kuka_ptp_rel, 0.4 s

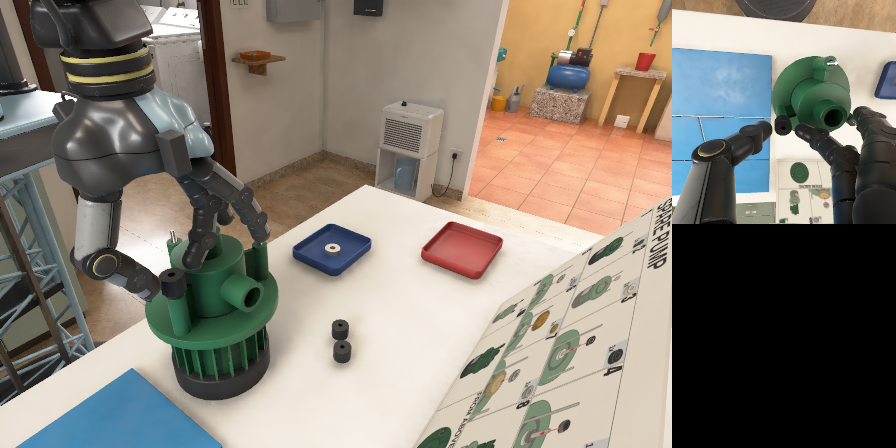R joints 61 35 58 112 -33 51 -62, 628 -147 214, 1 8 -100, 26 96 8, 30, tips 0 -28 176, 30 98 175, 0 25 178, -30 98 175. Torso joints 564. Base. Camera 896 -412 467, -29 81 -51, 94 35 3

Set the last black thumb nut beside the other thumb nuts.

PTP_REL {A1 -8.25, A2 -5.77, A3 -11.11, A4 1.13, A5 6.21, A6 -4.44, A7 35.08}
GRIP(30.1)
SET_index({index_x 0.0, index_y 13.4, index_z -9.8})
SET_ring({ring_x 0.0, ring_y 14.5, ring_z -10.3})
